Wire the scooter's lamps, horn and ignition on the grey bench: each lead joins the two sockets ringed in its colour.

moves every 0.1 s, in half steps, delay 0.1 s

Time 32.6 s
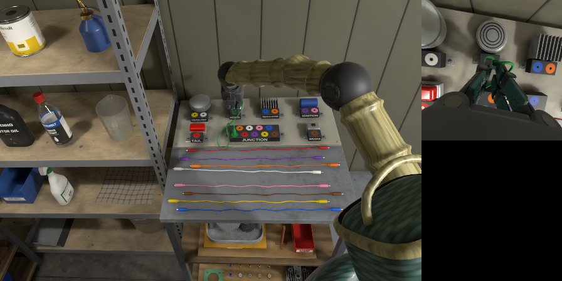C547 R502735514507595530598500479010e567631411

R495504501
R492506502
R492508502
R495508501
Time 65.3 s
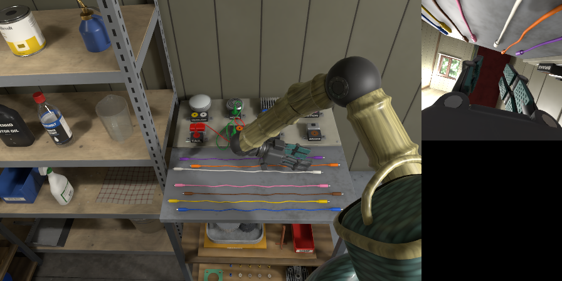C547 R562740444595531491509500600045e568625407

R505516499
R503506499
R501500498500500500500
hold
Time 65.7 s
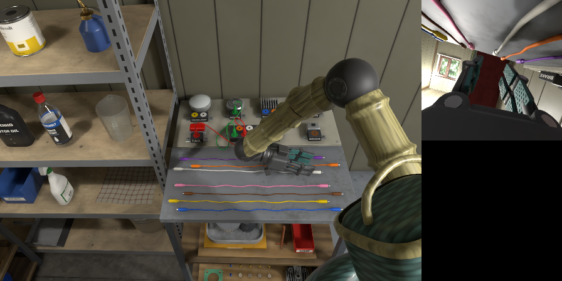C547 R565744443595531492509500600045e568628409

R502500501500500500477
R510504499
R520508498
R522510499
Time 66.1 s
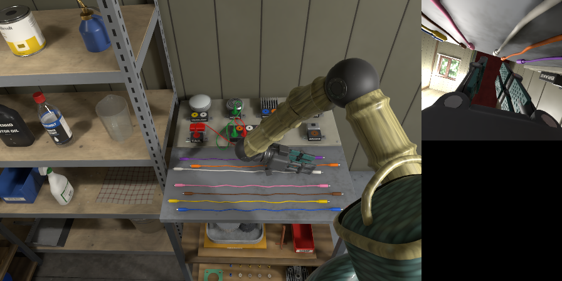C547 R565744443595531492509500600022e569628409

R516510500
R510514499
R508518498
R505518499
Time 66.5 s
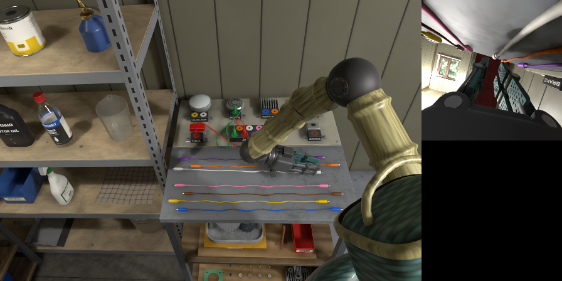C547 R569747443595531492509500600022e570628410

R503512499
R501508498
R501504498
hold
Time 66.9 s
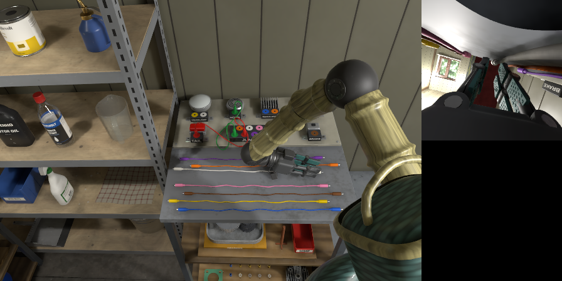C547 R570750442595531492509500600022e569630411

R502502501498500499477
hold
R501502498
hold
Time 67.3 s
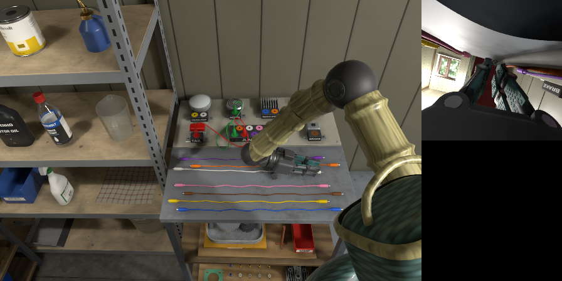C547 R570750443595530492509500600011e569630411

hold
hold
R496480500e509488496
R489456503e514472487
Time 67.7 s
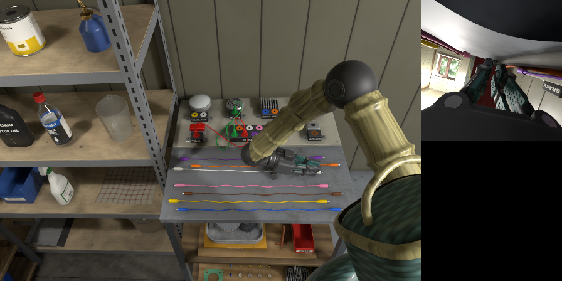C547 R570750442595530492509500600010e569630411

R479426513502502508500e526452476
R467410525503502518500e540438470
R463408536503504534500e568432475
R460418544506508550500e592438482
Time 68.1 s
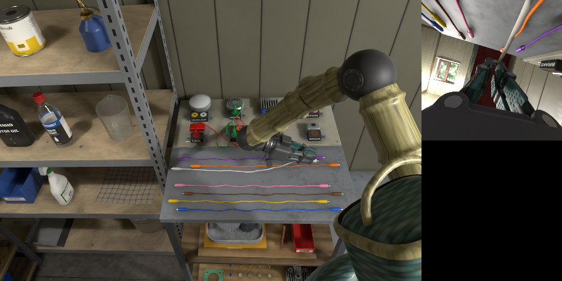C547 R564733446591540491509500600010e575621407

R462434549508510558500e606452490
R461448551509510561500e610468497
R460462553510510562500e611482505
R457472554511512564500e611494509
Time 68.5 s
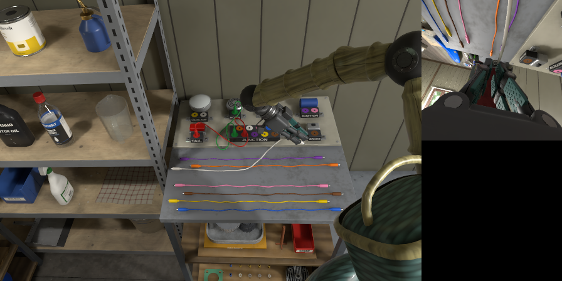C547 R556720457565575489517500599010e596610404

R455480557514514564500e607504512
R453486561516516563500
R448496562516518563500
R445506563518518559500
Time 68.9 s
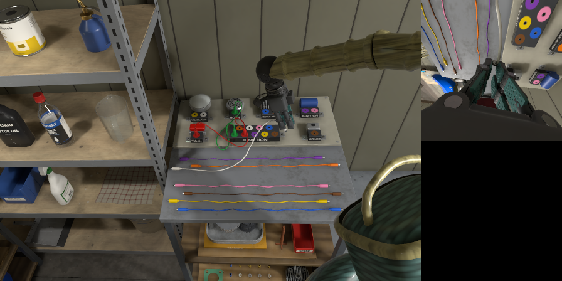C547 R545716470524597493527500596010e618610407

R437516568521520556500
R433526572522520554500e547544530
R431542571519518546500e525550536
R438558566517516535500e498548536
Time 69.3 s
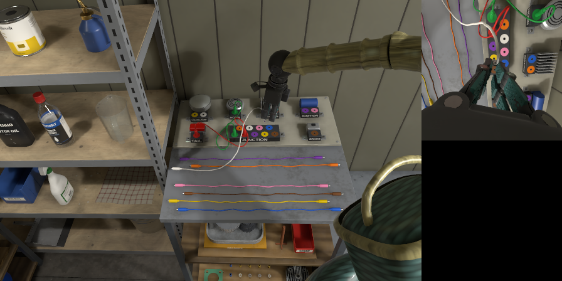C547 R532720484484599507541500591010e630618412

R450566550511510520500e480546535
R465566533
R483554518
R494538506
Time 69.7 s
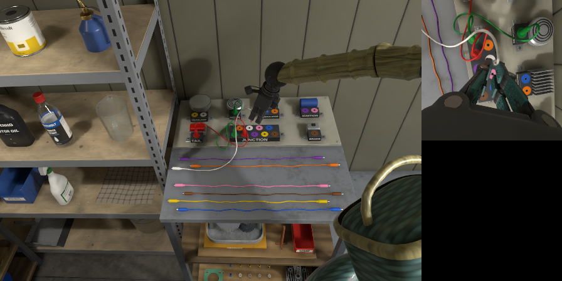C547 R522733494473595514546500589010e627627419

R498518499
hold
R500502500
hold
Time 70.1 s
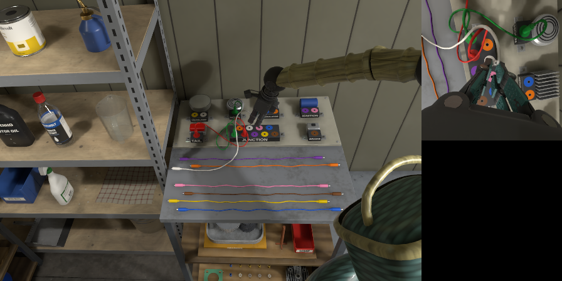C547 R522736494473595514546500589010e625630421

hold
hold
hold
hold
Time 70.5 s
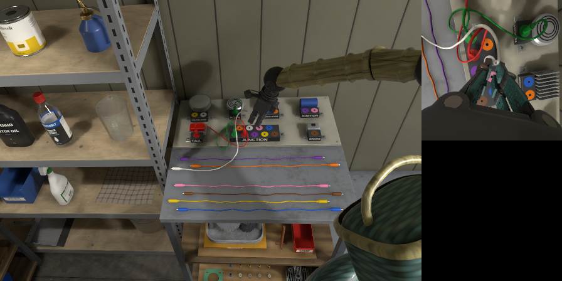C547 R522737494473595514546500589010e625630421

R497502498
R494504494
R493504491500502500500
R495504493
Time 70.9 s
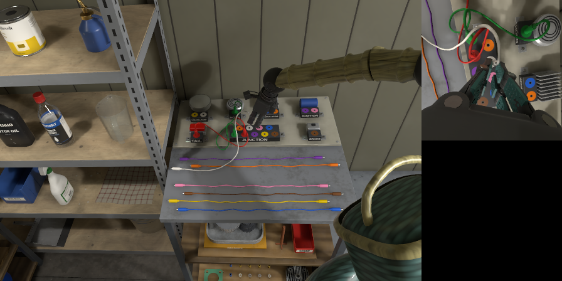C547 R521737494473595514546500589010e624630421

R496506495
R498510496
R498512499
R500510500
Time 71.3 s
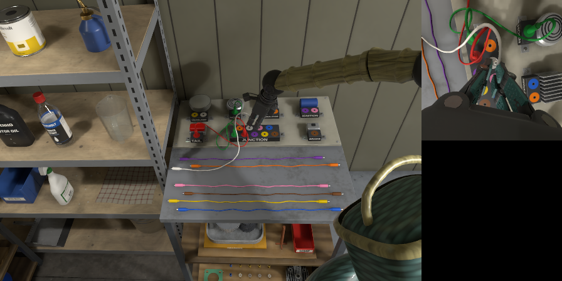C547 R521739493473595514547500588010e623629421

R500510500
R500512500
R500516500
R500518500
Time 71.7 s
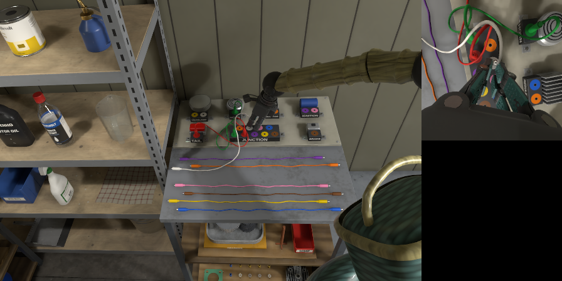C547 R521740493472595515547500588010e623630421

R500520500498500499500
R500522500
R500524500
R500526500
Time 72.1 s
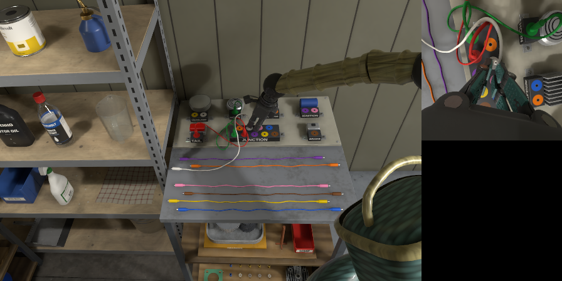C547 R521742493471595515547500588010e624631421

R498530499
R499502502498500499500
R499502502498500496500
hold
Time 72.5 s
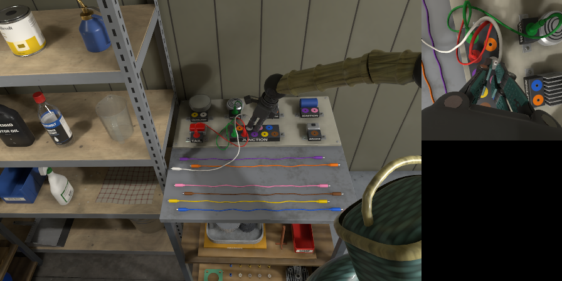C547 R521742493471594515547501588010e624630421

hold
hold
hold
R498500499498500499500
hold
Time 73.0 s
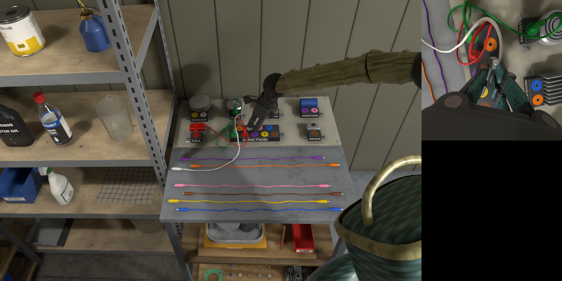C547 R521742493472595515547500588010e623630421

R498498499
hold
hold
R498498499500500500510
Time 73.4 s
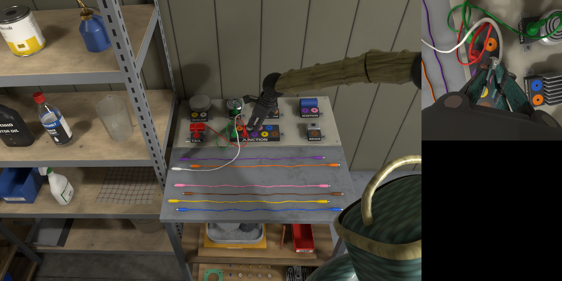C547 R521741493472595514547500588010e623630421

R498494499500500500512
R502476497
R503454490500502500506
R491430476498508499500
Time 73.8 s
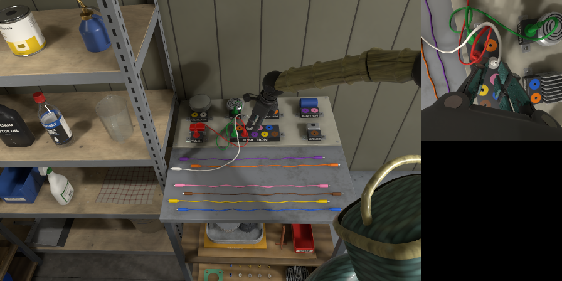C547 R521738493472595514547500588026e623629421

R474418462498516496505e478442462
R459430455493536491500
R451452453487556486506
R448470458484564484500
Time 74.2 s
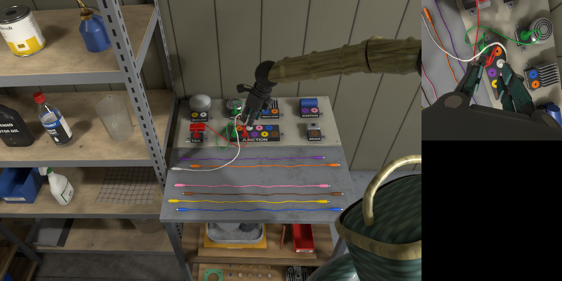C547 R515723484479597516564501577037e617617412

R448480462483566485505
R450486466481566489500e401490472
R452488472477566491500
R450492475476564493500
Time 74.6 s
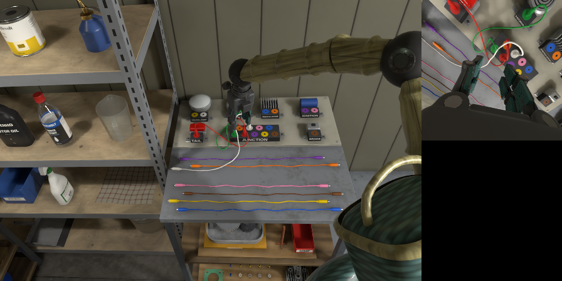C547 R504718476496600509593501536045e593609403

R450494475474564497500
R450496478470564499500
R451498481468566502500e466536519
R452502483468566507500e484534523
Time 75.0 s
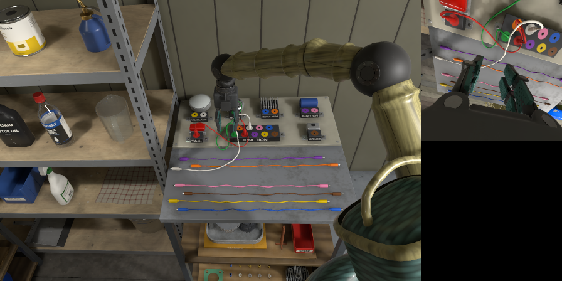C547 R493717471498599489599500487045e578613402

R452502483470564512500e498528524
R455504483469562517500e514522524
R458506485470562520500e528518523
R460508486471560525500
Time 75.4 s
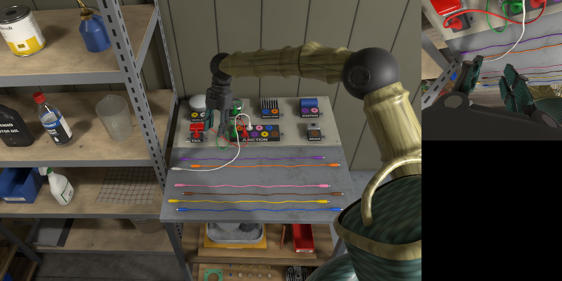C547 R482717467479594471581500441045e576620407

R461510484473560530500
R462512482477560535500
R463516483480558539500
R463520481482556543500
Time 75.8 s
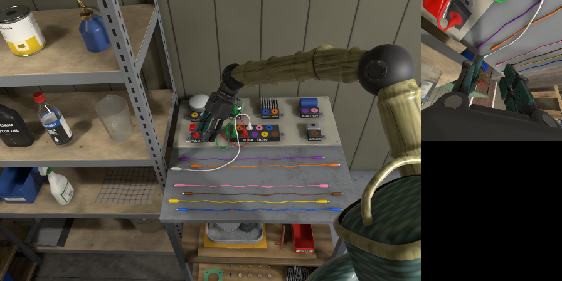C547 R473720464446579471547500412045e587621411

R464524479486554543500
R471524478493546540500
R475524479498536536500
R478524482500532532500
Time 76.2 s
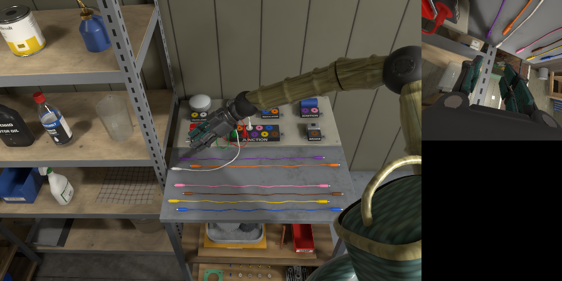C547 R465725459419557490512500401045e605629420

R479526485501526526500
R480526483501520522500
R480526483502518520500
R480526486504518521500
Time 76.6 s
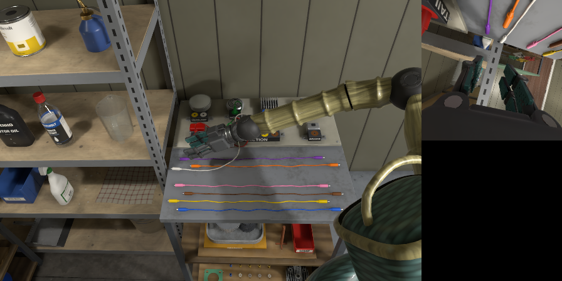C547 R460731455409542506493499400045e620655433

R479530488503516518500e528660531
R472544488502510513500e501632519
R464552486502504508500
R471546490502502504500
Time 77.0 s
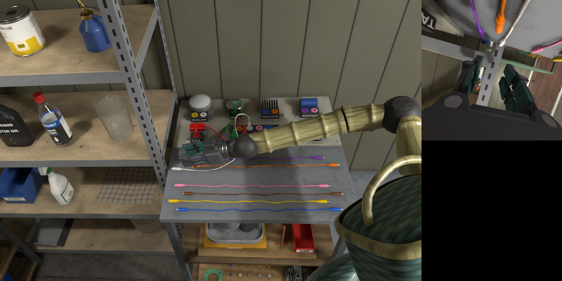C547 R454739452406532515484499401045e625685440

R486532496
R496512500
hold
hold
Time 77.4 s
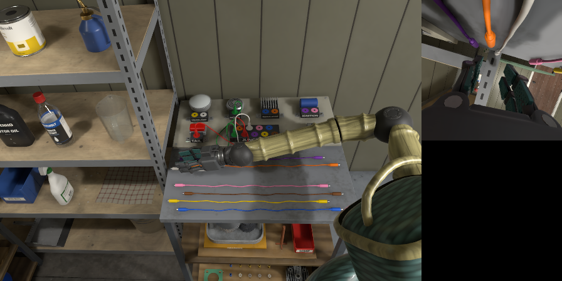C547 R451745452406531516483500401045e622696440

R498502499500500500476
R491506499500498500500
R482510499500496500500
R479512500500496500500
R482512499500496500500
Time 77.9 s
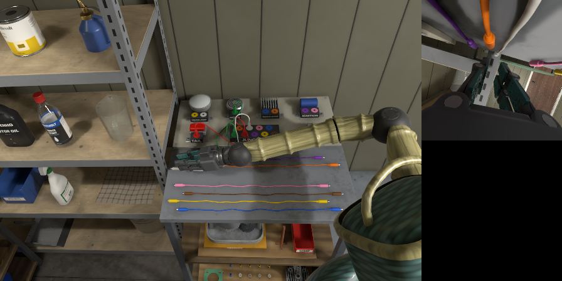C547 R449746451406531514485500401021e620697440

R488514500
R493518500
R496516500
R496512500
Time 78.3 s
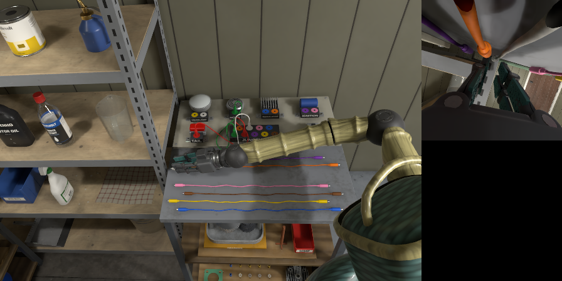C547 R446750451406531512487500401021e617700441

R497508501
R498506499
hold
hold
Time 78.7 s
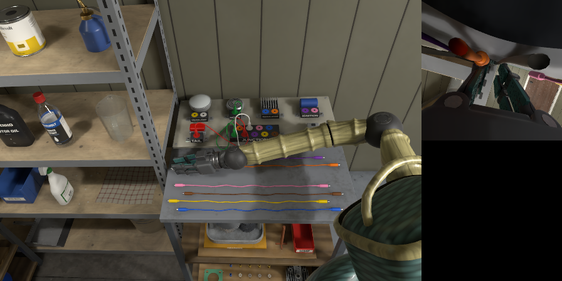C547 R446751451406531513487500401021e616702441

R500504500501500498479
hold
hold
hold
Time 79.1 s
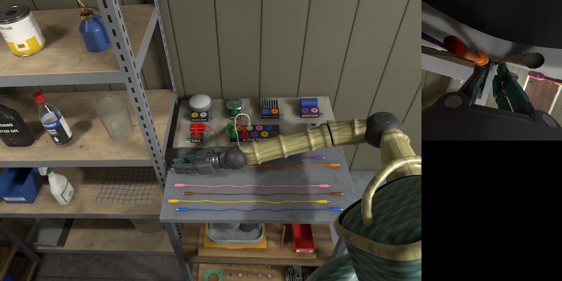C547 R446751451406531512487500401011e616702441

hold
hold
R505480503500500500500
R509458505
R510440511499496495500
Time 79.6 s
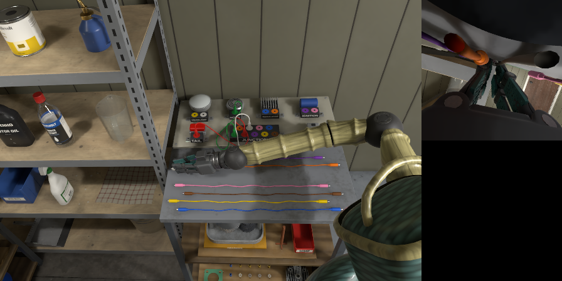C547 R446750451406531513487500401011e617700441

R512434516500494488500
R512436519499492486500
R508448518498490483500
R504462521498488480500
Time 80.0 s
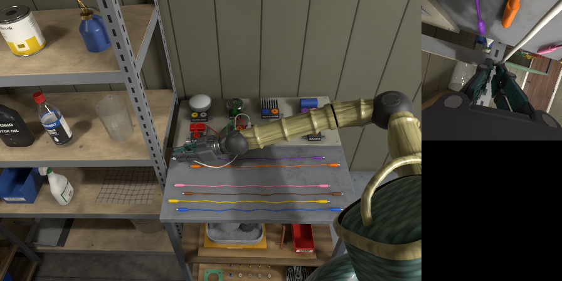C547 R449737455407536509491500400011e615675438

R503468523499488478500
R504470521500488477500e431372443
R506470522501486475500e429392442
R506466534501478466500e405400433
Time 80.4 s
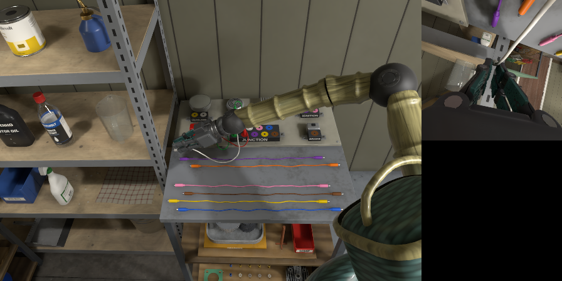C547 R450729460413550500500500400011e602645428

R507462548504468454500e375416425
R508462553509460445500e360450430
R508470553514456444500e362494447
R508478553519454448500
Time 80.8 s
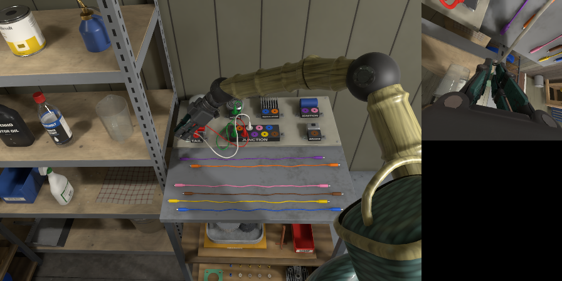C547 R452721469435574484523500403011e579629414

R510486550521452452500
R511492548524450456500
R512498547526450460500e420580497
R517502547530448464500e444572504
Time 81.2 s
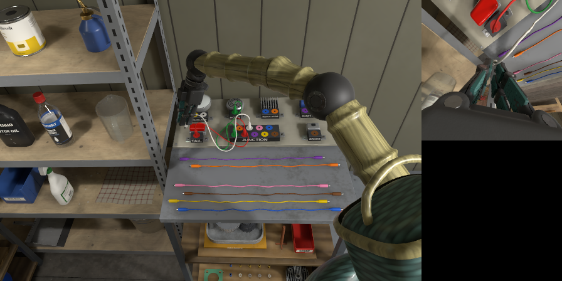C547 R455716481472594481556499417011e555638408

R522508550532444470500e464560507
R525512549531442474500e481538505
R526516550534442478500e497510505
R528520556532440484500e517492507
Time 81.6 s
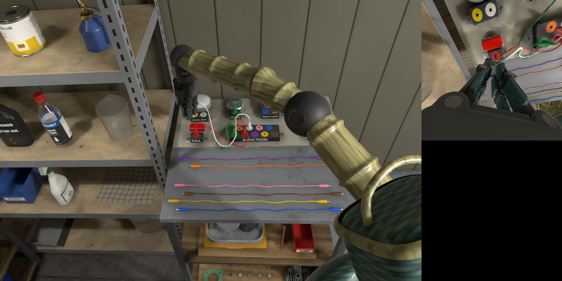C547 R459716491500600498584499446011e546650409

R530526559532438489500e532478509
R531538562530442492500e539476513
R530550564525448496500
R523560555516464500500
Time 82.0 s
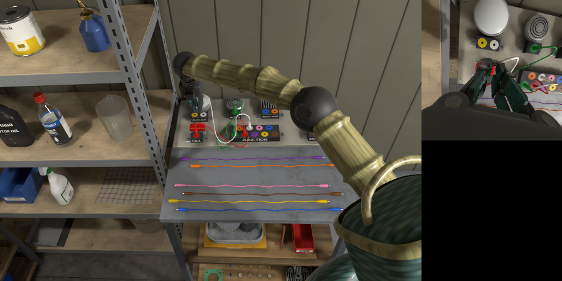C547 R466721504506597523599497486011e551647411

R514566543508484502500
R505558524502494501500
R500542507
R500520500
